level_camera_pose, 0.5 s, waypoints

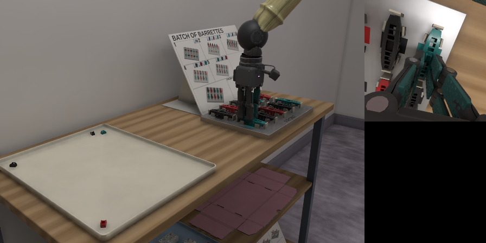R 198 356 1013, 0 100 0, -65 0 -76, 15. Base. Camera 411, 0 35 93, 100 1 0
R549589503500600500435500424015 B500500500

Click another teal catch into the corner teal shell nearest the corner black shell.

R549588503499600500435500424015
